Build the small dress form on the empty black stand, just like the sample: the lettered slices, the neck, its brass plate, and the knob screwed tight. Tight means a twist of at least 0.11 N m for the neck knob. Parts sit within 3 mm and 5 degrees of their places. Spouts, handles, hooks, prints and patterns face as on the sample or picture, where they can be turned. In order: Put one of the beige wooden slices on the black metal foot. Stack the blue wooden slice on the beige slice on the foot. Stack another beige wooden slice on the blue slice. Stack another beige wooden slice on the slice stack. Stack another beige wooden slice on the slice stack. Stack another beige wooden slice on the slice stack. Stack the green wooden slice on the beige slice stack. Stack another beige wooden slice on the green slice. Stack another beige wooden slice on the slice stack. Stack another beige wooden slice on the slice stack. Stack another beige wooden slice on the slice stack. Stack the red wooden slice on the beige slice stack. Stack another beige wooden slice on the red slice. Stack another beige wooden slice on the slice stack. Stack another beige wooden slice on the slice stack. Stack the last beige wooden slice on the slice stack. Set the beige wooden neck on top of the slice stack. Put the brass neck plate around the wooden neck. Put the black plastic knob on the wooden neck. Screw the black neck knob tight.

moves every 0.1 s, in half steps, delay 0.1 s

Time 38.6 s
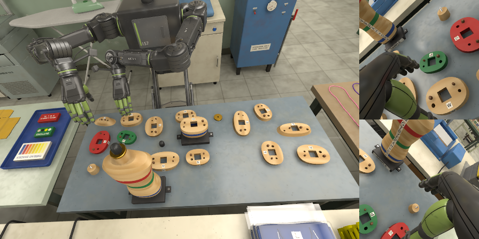C552 R401618361500600500527500404096t515490624i522604625m504604625r487605622l472604603e337592429 L414660396500600500494500600096t515509624i521397625m504397625r487396621l472398603e486605404

L503532502e500540507
L503510502
hold
hold
hold
hold
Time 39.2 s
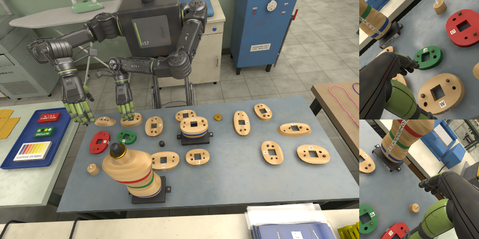C552 R401618361500600500527500404096t515490624i522604625m504604625r487605622l472604603e337593430 L414664397500600500494500600096t515509624i521398625m504397625r487396621l472398603e487610405

R503496502 L503498502
R506496502 L504498501
hold
L503498502
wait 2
L498518499500498500500e497526508
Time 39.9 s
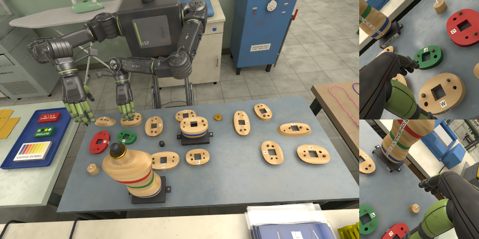C552 R402618361500600500527500404096t515490624i522604625m504604625r487605622l472604603e337592429 L414664397500600500494500600096t515509624i521397625m504397625r487396621l472398603e487611404

L497540498e494550515
L497554498e498564520
L498558499e500568524
L500552500e502562526
L502538501e501548523
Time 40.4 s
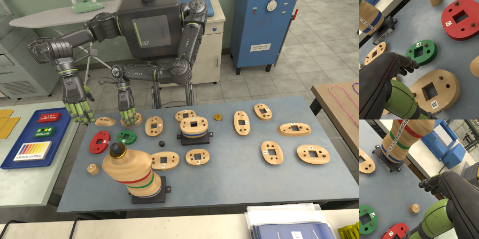C552 R402618361500600500527500404096t515490624i522604625m504604625r487605622l472604603e337592429 L413677396500600500493500600096t515509624i521397625m504397625r487396621l472398603e487627410

L502520501
hold
L503498502500498500500
L503498502
Lt500492501i500506501m500505500r500507500l500504502
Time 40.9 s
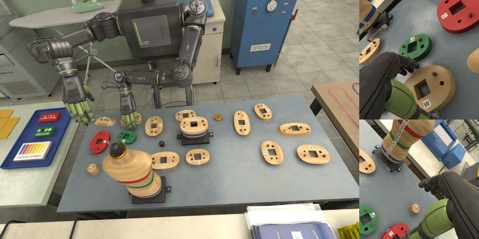C552 R402618361500600500527500404096t515490624i522604625m504604625r487605622l472604603e337592429 L414681396500600500492500600096t515509624i521397625m504397625r487396621l472398603e488630412

Lt500485501i500514501m500511500r500513500l500509504
Li500512500m500511500r500513500
Lt500494500i500509500m500511500r500506500l500506503
Lt500489501i500503501m500499500r500500501l500501501
Lt501473500i500509502m500501500r500498500
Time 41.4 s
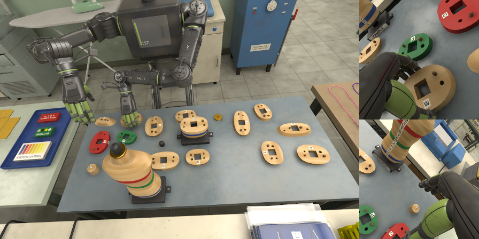C552 R402618361500600500527500404096t515490624i522604625m504604625r487605622l472604603e337592429 L414681396500600500492500600078t515501624i521408625m504408626r487409621l472407608e488630412

L502492501t502461497i500516501m500505500
L502474501t502466497i499520501m500509500
L502450501t501467496i499523500m500513499r501507500l500501500
L503416502
L510390500500502500500e500426468
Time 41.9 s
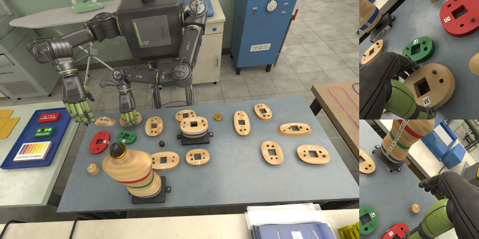C552 R402618361500600500527500404096t515490624i522604625m504604625r487605622l472604603e337592429 L414674396500600500492500600075t516495625i521405626m503405625r487409621l473409609e487626410

L533384491m501511499r500506500e522388454
L560396483e551372455
L588426471500502500500e586394465
L611456463t501465496r500503500e611418477
L622476461e623446491
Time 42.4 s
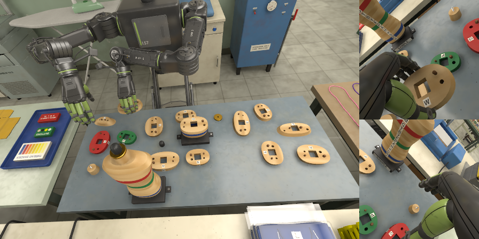C552 R402618361500600500527500404096t515490624i522604625m504604625r487605622l472604603e337593429 L428649391500600500494500600075t516496625i521406626m504406625r487410621l473411609e505598400

L621486460500502500500e626474505
L621492460e629492517
L621492460500502500500e629494529
L621492460500502500500e623494540
L621492460501502498500e617504550
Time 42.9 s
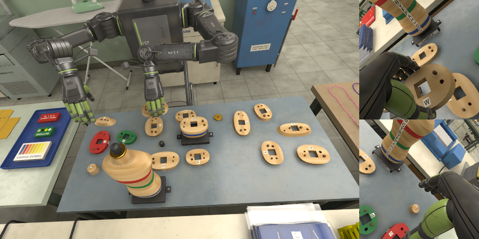C552 R402618361500600500527500404096t515490624i522604625m504604625r487605622l472604603e337592429 L461646379499600500496500600075t516496625i521406626m504406625r487410621l473411609e540594405

L621492460501502498500
L622492461500502500500
L620492461
L611492463
L587492470e553492549
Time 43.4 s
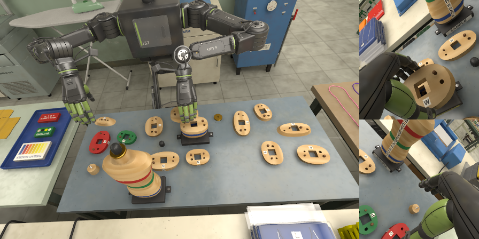C552 R402618361500600500527500404096t515490624i522604625m504604625r487605622l472604603e337592429 L494644368500600500497500600075t516496625i521406626m504406625r487410621l473411609e566595423

L559494482
L530496492498500499500
hold
hold
R500498503
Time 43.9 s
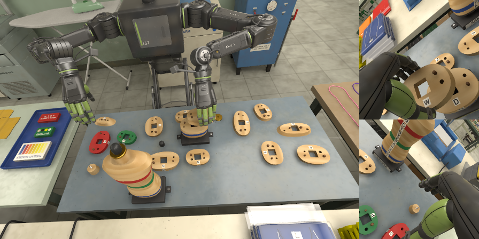C552 R402618361500600500527500404096t515490624i522604625m504604625r487605622l472604603e337593429 L505644364500600500497500600075t516496625i521406626m504406625r487410621l473411609e571594428

Lt500465496i500521500r501504501
hold
L499498502
L496498502
hold
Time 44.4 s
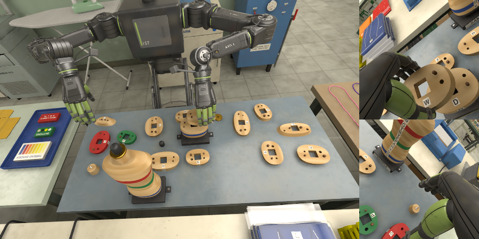C552 R402618361500600500527500404096t515490624i522604625m504604625r487605622l472604603e337593429 L505644364500600500497500600075t516496625i521406626m504406625r488409622l473411609e571594427

hold
hold
L492504504502502501500
L482512505
L472522505
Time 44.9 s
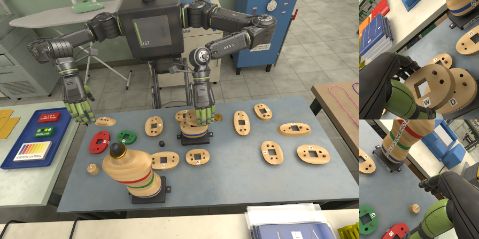C552 R402618361500600500527500404096t515490624i522604625m504604625r487605622l472604603e337593429 L503645365500600501498499600075t516496625i521406626m504406625r488409622l473411609e570595426

L468530507
L477530506
L488524504
L496518502
L500514503
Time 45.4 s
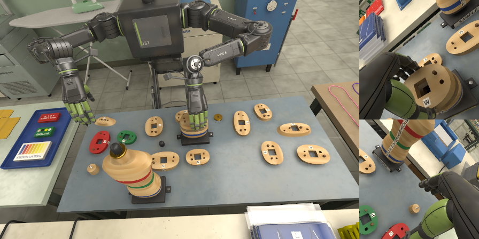C552 R402618361500600500527500404096t515490624i522604625m504604625r487605622l472604603e337593429 L497653365500600501498499600075t516496625i521406626m504406625r488409622l473410609e566599423

L500514503
L500514503
L502514501
L502518501
L502522501
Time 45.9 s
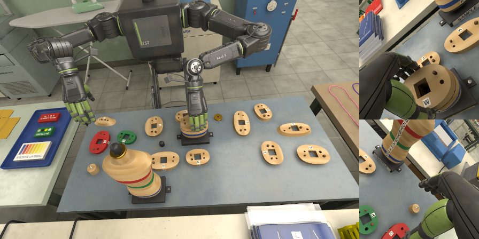C552 R402618362500600500527500404096t515490624i522604625m504604625r487605622l472604603e337593429 L497656365500600500498500600075t515497625i521407626m504406625r488410622l473410609e566601423

L502522501
L500518503
hold
L502518504503500500500
hold
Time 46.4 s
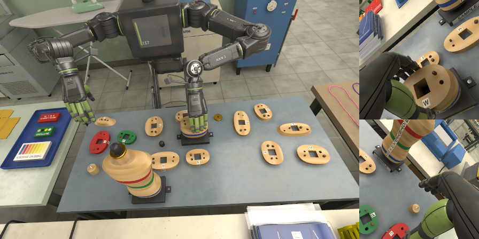C552 R402618362500600500527500404096t515490624i522604625m504604625r487605622l472604603e337593429 L497657365500600500498500600075t515497625i521407626m504407625r488410622l473410609e566601423

Lt502463495i499518500m500508500r500504500
R504498501t500503500i499497500m500496500r500496500l500498501 L502516504t501472498i500514501m500506500r500503500l500499500
R521498508t500508502i499498501m500498501l500497502 L502506504t500491500i500505500m500502500r500501500
R546498518500502497500t500502500i500498500m500497500l500498501 L500498503500500500500t500501500i500499500m500499500r500499500
R577498529499504494500 L500496503t500503500i500497500m500497500r500497500l500498499
R602500539499504494500l500499500 Lt500505501i500498501m500495500r500495500l500496498
